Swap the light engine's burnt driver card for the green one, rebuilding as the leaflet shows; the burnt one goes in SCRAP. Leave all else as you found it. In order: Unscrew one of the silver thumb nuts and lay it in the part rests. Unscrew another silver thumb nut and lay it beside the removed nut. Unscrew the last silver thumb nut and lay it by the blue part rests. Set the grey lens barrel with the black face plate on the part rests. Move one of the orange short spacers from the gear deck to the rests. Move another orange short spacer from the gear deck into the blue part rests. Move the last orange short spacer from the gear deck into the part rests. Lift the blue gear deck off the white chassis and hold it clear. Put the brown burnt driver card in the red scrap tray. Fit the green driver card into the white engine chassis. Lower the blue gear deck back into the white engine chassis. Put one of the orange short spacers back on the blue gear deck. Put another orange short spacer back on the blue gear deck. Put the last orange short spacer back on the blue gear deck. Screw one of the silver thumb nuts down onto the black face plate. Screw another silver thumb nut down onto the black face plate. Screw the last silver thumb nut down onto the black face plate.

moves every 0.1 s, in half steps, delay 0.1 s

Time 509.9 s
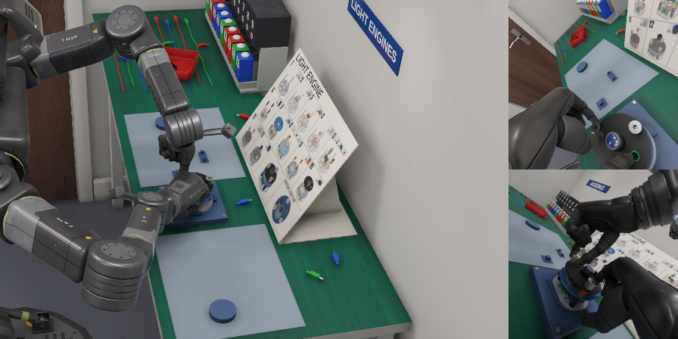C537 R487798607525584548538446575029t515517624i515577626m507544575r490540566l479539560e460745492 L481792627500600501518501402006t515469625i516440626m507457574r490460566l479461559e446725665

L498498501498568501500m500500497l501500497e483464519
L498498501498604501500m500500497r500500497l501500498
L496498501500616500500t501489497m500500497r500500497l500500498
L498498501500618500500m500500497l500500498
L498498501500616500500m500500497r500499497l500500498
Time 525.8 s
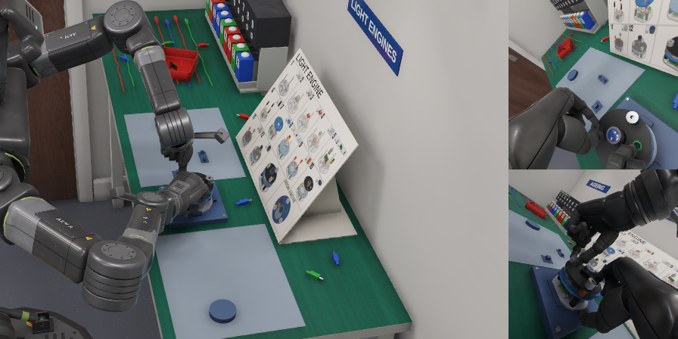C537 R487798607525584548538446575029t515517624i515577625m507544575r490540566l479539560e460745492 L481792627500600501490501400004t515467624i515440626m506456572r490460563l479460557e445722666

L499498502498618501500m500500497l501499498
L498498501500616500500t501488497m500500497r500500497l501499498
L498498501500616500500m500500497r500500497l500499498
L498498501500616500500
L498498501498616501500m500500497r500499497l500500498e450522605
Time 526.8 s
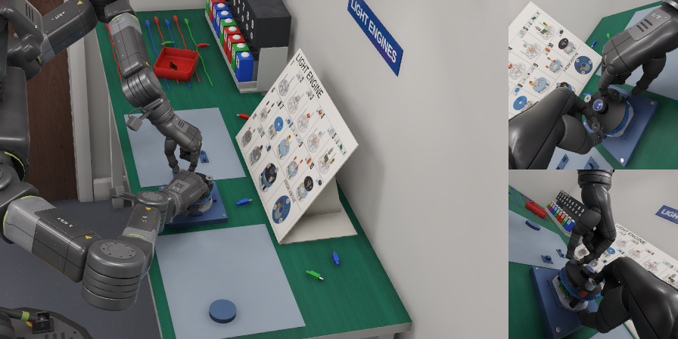C537 R486798608525584548538446575029t515517624i515576625m507544575r490540566l479539560e460745492 L481792627500600501403500525004t515467624i515439626m506456564r490459556l478458551e428723704

hold
hold
Ri501495499 Lt500492498i502510497
L498498501500492500500t500497499i501503499
L498498501500454500500t500501500i500499500r500501500e519478464
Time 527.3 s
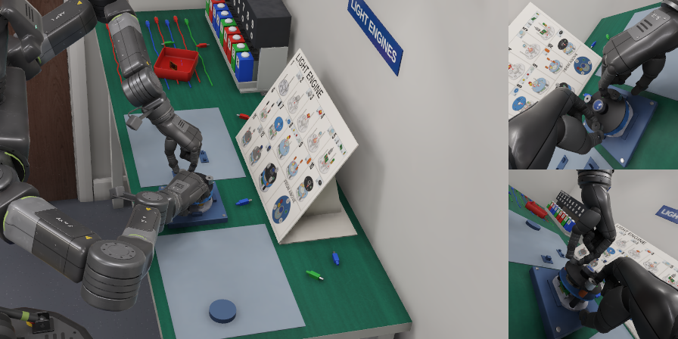C537 R487798608525584548538446575029t515517624i515577625m507544575r490540566l479539560e460745492 L481792627500600500403500525005t515467624i516439626m506455563r490457556l478458551e427723705

L498498501500414500500t500501500i499499500
Ri501495500 L498498499502390499500t500502500i499498500
L498498501502386499500t500502500i499498500e551484401
L500498500502384499500t501504500i500496500m500500502r500500501l500501501
L499498502500382500500t500503500m500501505r500501504e541496400
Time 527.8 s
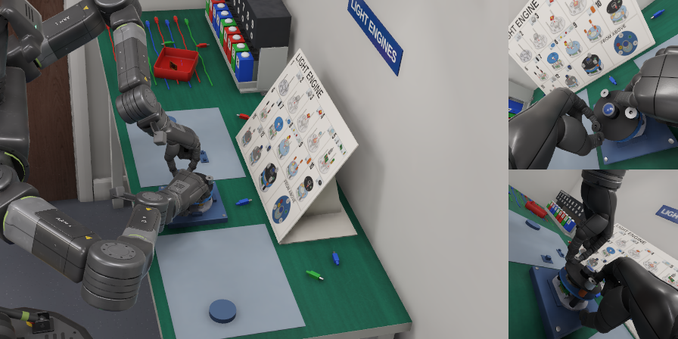C537 R487798607525584548538446575029t515517624i515577625m507544575r490540566l479539560e460745492 L481792627500600500413500450010t515470625i515436626m506455563r490458556l478458551e436719689

L498498501500384500500m500502507l501502505
L496498501502384499500i500500499m500501504r500501507l501501504e528512422
L498500501502386499500m500500502l501502504e522514430
L498498501502392499500m500500502r500500504l500501504e522536452
L499496502500428500500r500500502l500500504e520544482
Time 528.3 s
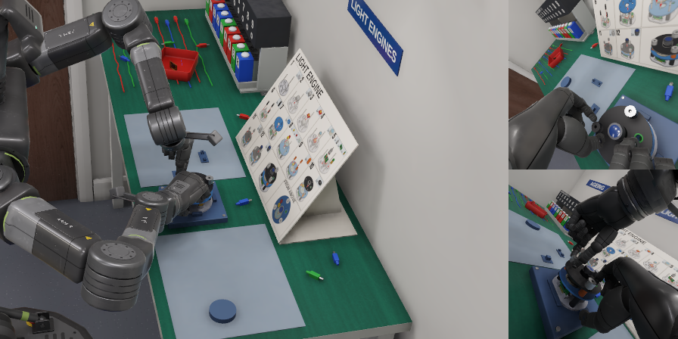C537 R487798607525584548538446575029t515517624i515577625m507544575r490540566l479539560e460745492 L481792627500600501495501400012t515472625i515434625m507456569r490460564l479461556e444720668

Lm500500502r500500502l500500502
Lm500500502l500500501
L498498501m500500502
Lm500500502
Lt500495500i500504500m500500502
Ri500494500 L498500501
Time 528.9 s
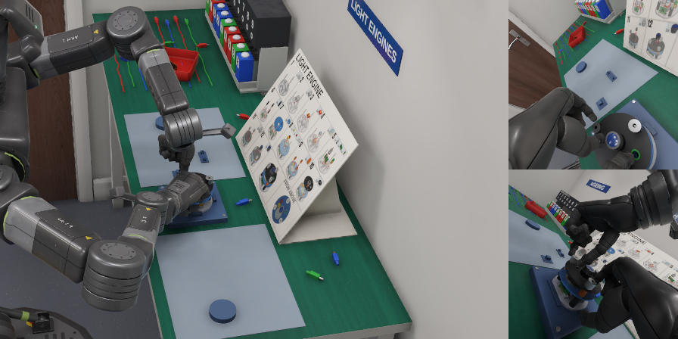C537 R487798607525584548538446575029t515517624i515577625m507544575r490540566l479539560e460745492 L481792627500600501517501401012t515472625i515434625m507457573r490460566l478461559e447726666

Lt500495500i500504500
Lt500500499i500504501
L498498501i501504500
Lt500498499i500501499
L498500501500524500500t500492499i500504498m500500499r500500499e494482500
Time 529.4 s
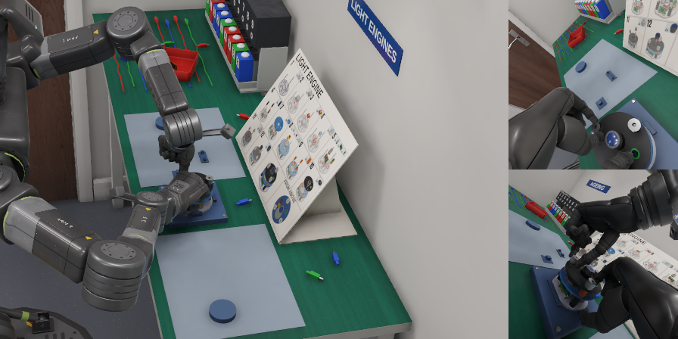C537 R486798607525584548538446575029t515517624i515577626m507544575r490540566l479539560e460745492 L481792627500600501517501401007t515469624i515438626m507457574r490460566l478461559e447726666

L500500500500566500500t500489498i501509497m500500497r500500497l501499498e482458511
L499498502500600500500t501488497i502512496l501499497
Ri501495499 L497498503500612500500m500500497r500500497
L497498503498614501500t500490497m500500497r500500497l501500498
L499496502498614501500m500500497l501500498
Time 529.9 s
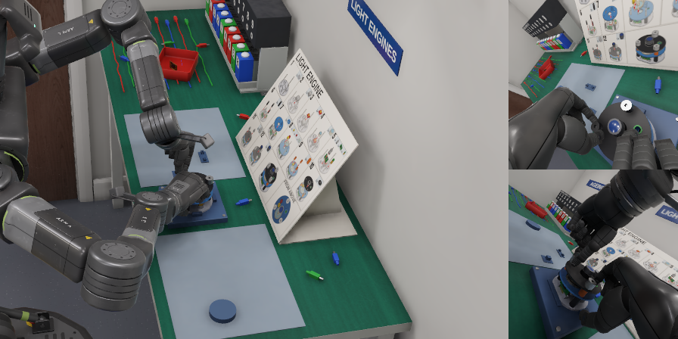C537 R486798607525584548538446575029t515517624i515577626m507544575r490540566l479539560e460745492 L481793627500600501460501408004t516467624i516439625m507457571r490460563l479460557e443719672

L498498501500614500500m500500497r500500497l500500498
L498498501500614500500e458510595
L498498501500614500500t499489497m500500497r500499497l500500498
L499498502498614501500e448526595
L499496502498592501500m500500497r500499498l500499498
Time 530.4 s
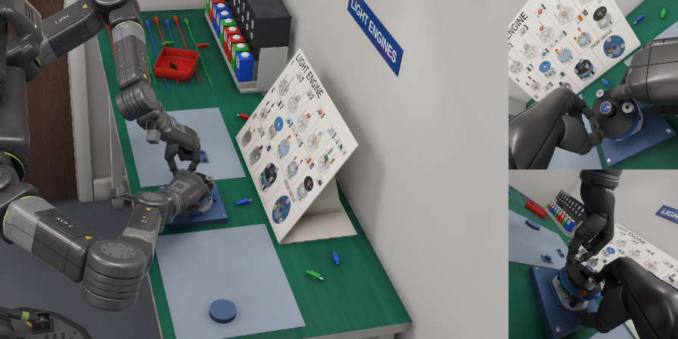C537 R487798607525584548538446575029t515517624i515577625m507544575r490540566l479539560e460745492 L481793627499600501402500482004t516467624i516439625m507456567r490460559l479460554e433720694

L499496502499550498500
hold
Li502511497m500499498r500499499l500499499
hold
Lt499492498i501508498m500499499
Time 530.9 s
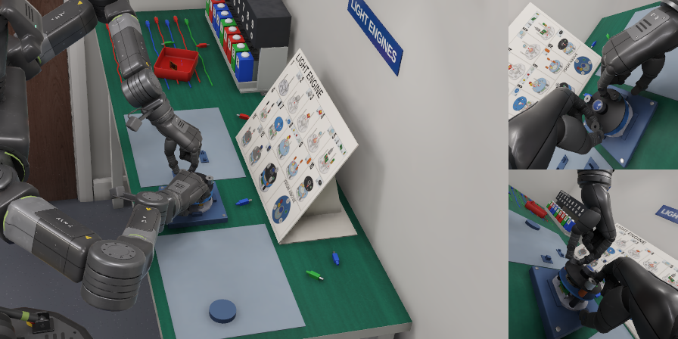C537 R487798607525584548538446575029t515517624i515577625m507544575r490540566l479539560e460745492 L481792627500600501403500524004t516467624i516439625m507456563r490458557l478459552e428723704

L498498501t500497499i500503499m500501501
L498498501500492500500t500501500i500499500m500501501r500501501l500501501
L498498501500456500500t500501500m500501501e518482468
L498498501500414500500t500502500i500498500
L498498499500392500500t500502500i500498500
L498498499500386500500t500502500e549480401
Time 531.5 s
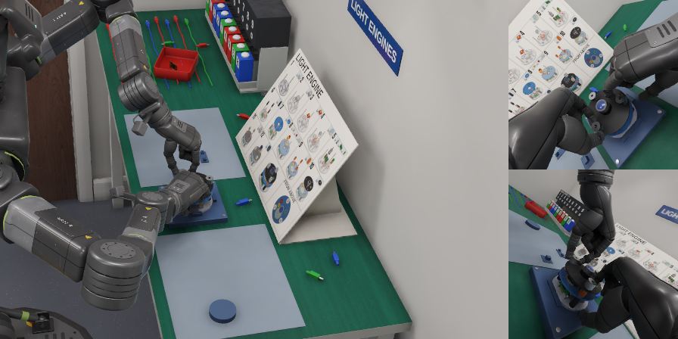C537 R487798608525584548538446575029t515517624i515577625m507544575r490540566l479539560e460745492 L481792627500600501400500496007t516469625i516437625m507457564r490459557l478460552e431721698

Ri500494500 L498498501500386500500t500503500m500500502r500500502l501500502
L499498502502384499500m499500506r500502503l501501504
L498500501502384499500t499501500i499499500r500501506l500501503e536512413
L498500501502384499500e530514419
L498498501502386499500m500500502l500500502e520508428
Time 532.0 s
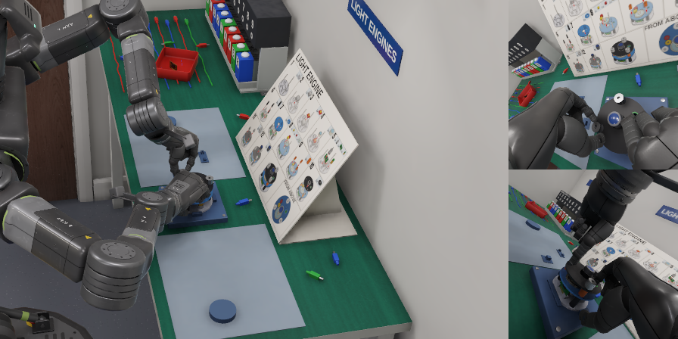C537 R486798607525584548538446575029t515517624i515577626m507544575r490540566l479539560e460745492 L481792627500600500449500414011t516472625i515435626m506457569r491460561l478460556e442720675

L498498501500394500500m500500502r500500502e522534452
L498496501500430500500m500500502r500500502e519540478
L497500503m500500502l501500502
Lm500500502
Ri501495499 L498500501500500500500m500500502
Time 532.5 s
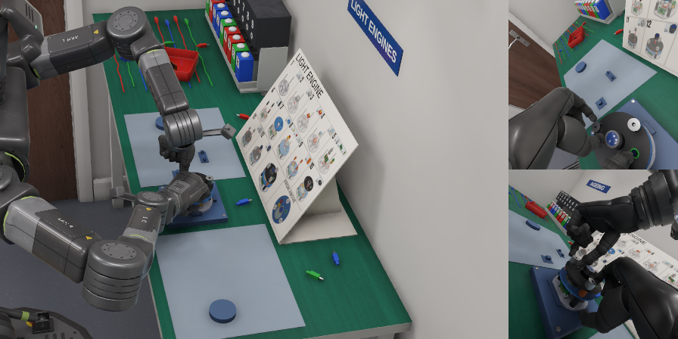C537 R487798607525584548538446575029t515517624i515576626m507544575r490540566l479539560e460745492 L481792627500600501517501401012t515472625i515434626m506457571r490460565l478461558e447726666

Ll500500501
Lm500499502
L499498502t500494500i501506500
Ri501494500
Lt500494500i501506500
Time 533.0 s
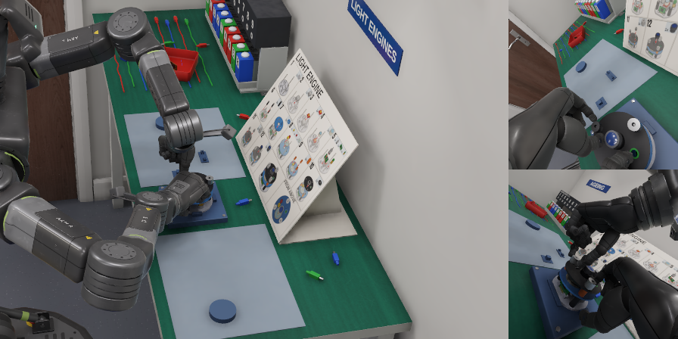C537 R487798607525584548538446575029t515517624i515577625m507544575r490540566l479539560e460745492 L481792627499600501517501401010t515471625i515435626m506457574r490460566l479461559e447726665

Lt500499499i500502499
Lt501495498i501506498m500500499l500500499
Lt501490497i501510497m500500497r500500497l500500497
L499500502499524498500t501488496i502512496l501500497e495488505
L499498502500566500500m500500497r500500497e487472520
L499498502500600500500t501489497m500500497r500500497l501499498
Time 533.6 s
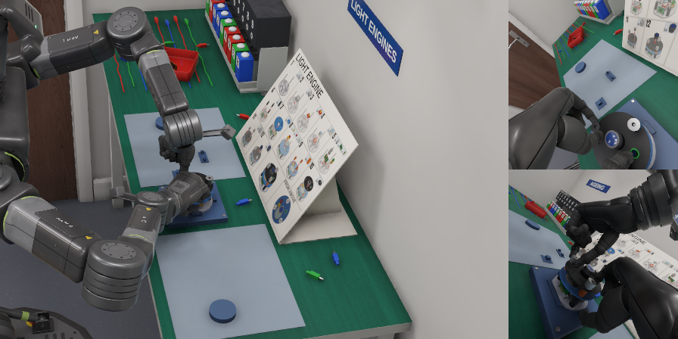C537 R487798607525584548538446575029t515517624i515577625m507544575r490540566l479539560e460745492 L481793627500600501512501401004t515467624i515439625m506456572r490460563l479461557e446725666

L499498502500614500500m500500497l500500498e475472559
L498498501498614501500m500500497r500500497l500500498
L498498501500614500500m500500497r500500497l500500498e466482578
L498498501500616500500
L496498501500614500500m500500497r499499498l500499498
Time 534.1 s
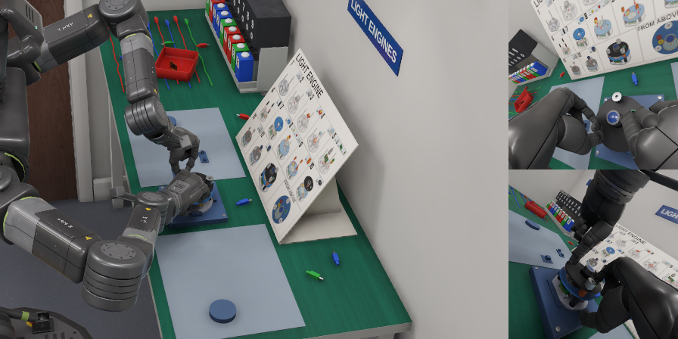C537 R487798607525584548538446575029t515517624i515577625m507544575r490540566l479539560e460745492 L481793627500600501428500431005t515467624i516440625m507456568r491460559l479460554e440719681

L496498501499614502500e450518603
L498498501499614502500m500500497l500499498
L498498501500592500500r500499499
L498498501499548498500
hold
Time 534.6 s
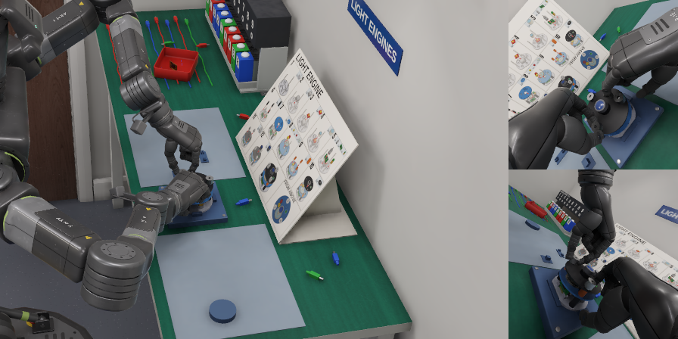C537 R487798608525584548538446575029t515517624i515576625m507544575r490540566l479539560e460745492 L481793627500600501402499517004t515467624i516439625m507456564r490459557l478459551e429723703

Lm500499499r500499499l500499500
hold
Lt500492498i501509498
Lt500497499i500503499m500501500l500501500
Ri500495499 L498496501500492500500t500501500i500499500m500501501r500501501
L498498501500456500500t500501500e518482468
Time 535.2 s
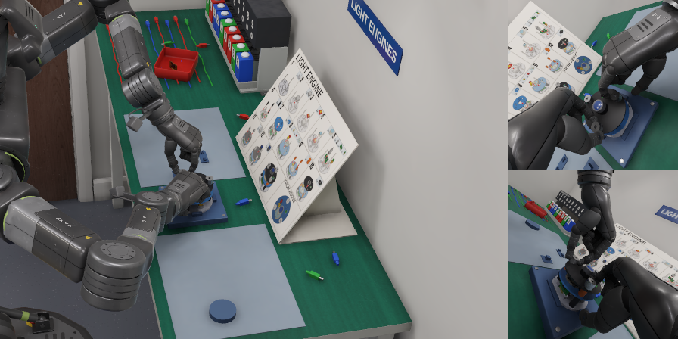C537 R487798607525584548538446575029t515517624i515577625m507544575r490540566l479539560e460745492 L481793627500600501403500523006t515468624i515439625m507455563r490458556l478458551e428724704

L498498501500416500500t500502500i500498500
L498498501500392500500t500502500i500498500e548470410
L500498500500386500500t500503500i500497500
Ri501495500 L500498500501386498500i500498500m500500501r500500501l501500501
L498500501502384499500t500502500m500502503r500500502e543502401
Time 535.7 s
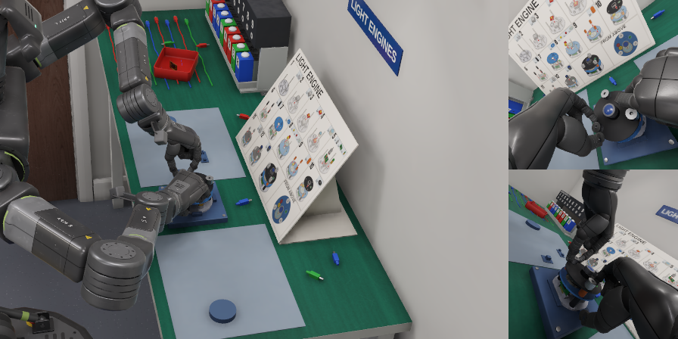C537 R487798607525584548538446575029t515517624i515577625m507544575r490540566l479539560e460745492 L481792627500600500413500450010t515471624i516435626m507456564r490459557l478459551e436719689

L498498501502386499500m500501507r500499504l501501505
L499498502502384499500m500501507r500501504l500501504e528512422
L496498501500386500500m500500504r500501503e521510428
L496498501500394500500m500500502r500500502l500500502e523534450
L498498501500430500500m499500502r500500502e518542483
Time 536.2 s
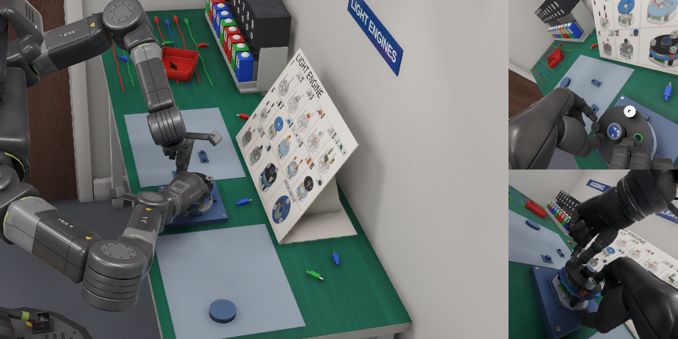C537 R487798607525584548538446575029t515517624i515577625m507544575r490540566l479539560e460745492 L481792627500600500493500400011t515472624i516434626m507458571r490460562l478460556e444721668

Lr500500502l500500502
Ri501494500 Lm500499502r500500502l500500502
Li499500500r500500502
Lr500500502
Lt500495500i500505500m500499501l501501501
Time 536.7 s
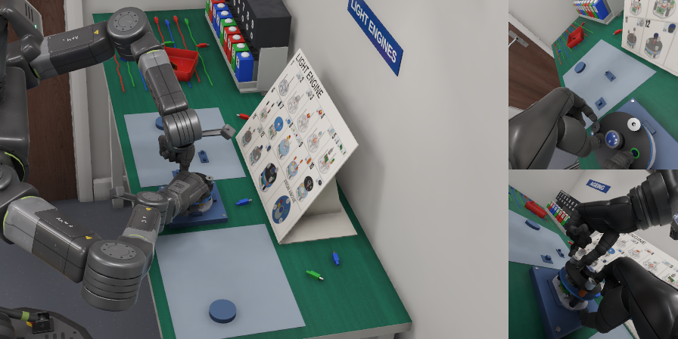C537 R487798607525584548538446575029t515517624i515577626m507544575r490540566l479539560e460745492 L481792627500600500515500401012t515472624i515434626m507457573r490460565l478460559e447726666

Li500506500
L497498503t500495500i501506500
Lt500495500i500502500
Lt501496499i501505499
L498498501t501492497i501509497m500500497r500500498l500500498
L498498501500524500500t501488496i502513496r500500497e494484502
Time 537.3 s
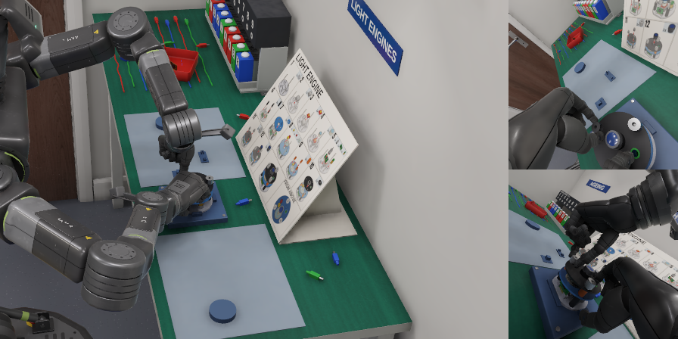C537 R487798607525584548538446575029t515517624i515577626m507544575r490540566l479539560e460745492 L481792627500600500515501401006t515468625i515438626m507456574r490460566l479461560e447726666

L498498501500566500500i502512496m500500497l501500497
L499498502500598500500m500500497r500500497e479464537
L499498502500610500500m500500497r500500497l501499497
L499498502500614500500m500500497
L498498501498614501500m500500497r500500497l500500498
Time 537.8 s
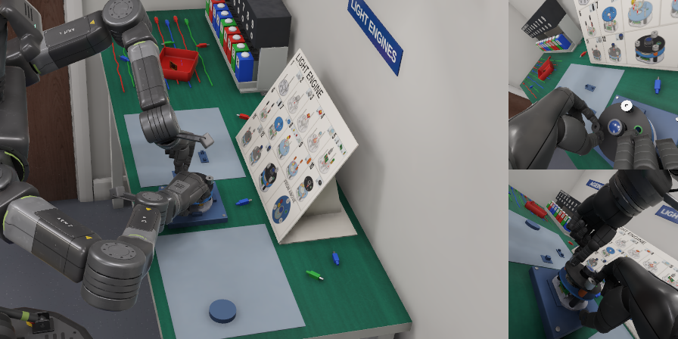C537 R487798607525584548538446575029t515517624i515577626m507544575r490540566l479539560e460745492 L481793627500600501459501409005t515468624i516440626m507456570r491460562l480461556e443720673

L498498501498614501500m500500497l500500498e460494588
Ri500495499 L498498501500614500500m500500497r499500497l500500498
L496498501500612500500
L496498501501612502500m500500497r500499498l500499498
L499496502500590500500e457520570
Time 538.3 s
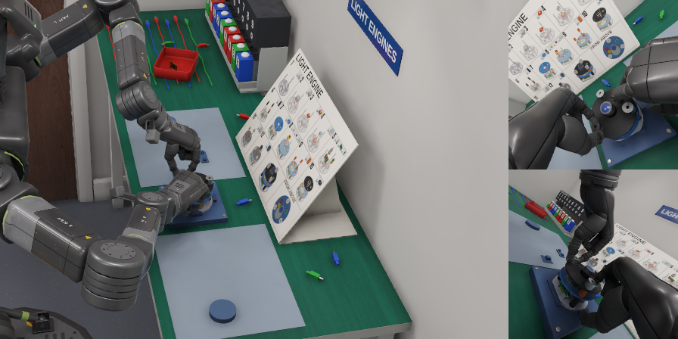C537 R487798607525584548538446575029t515517624i515577625m507544575r490540566l479539560e460745492 L481793627500600501401500483005t516467624i516440626m507456565r490460558l479460553e433721695

L498498501498550499500
L498498501t499490497m500499499r499499499l500499499
Ri501496500
hold
Lt499492497i501509497r500499500
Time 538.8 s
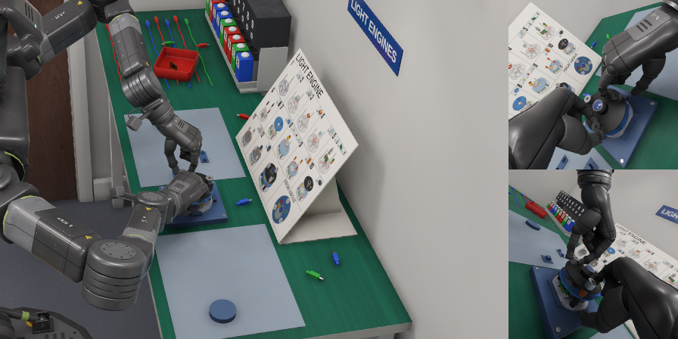C537 R487798608525584548538446575029t515517624i515577625m507544575r490540566l479539560e460745492 L481793627500600500403500524005t516467624i516440626m507455563r490459556l478459551e428723704

Lt500497499i501503499
L498496501500492500500t500501500i500499500r500501500
L498496501501456502500t500501500i500499500r500501500
L498498501501416502500t500502500i500498500e540480435
L498498501502392499500t500502500i500498500
L498498501501386498500t500503500i499497500e550478397
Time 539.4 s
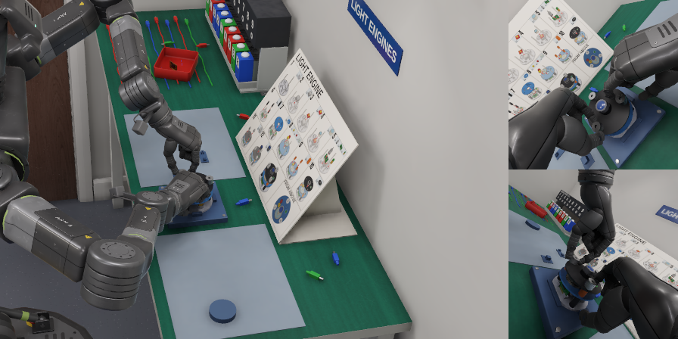C537 R487798608525584548538446575029t515517624i515577625m507544575r490540566l479539560e460745492 L481792627499600500400499497008t516469624i515437626m507455563r490459556l478458551e431722699

L498498501501384498500m500500502r500500502l500501501
L499498502502386499500m500502507r500501506l500502505
L498498501502386499500t499501500m500501504r500501505l500501504e536510413
L498498501502386499500m499501506l501501506e529510417
L498498501502386499500m499499504r500500502e519500420
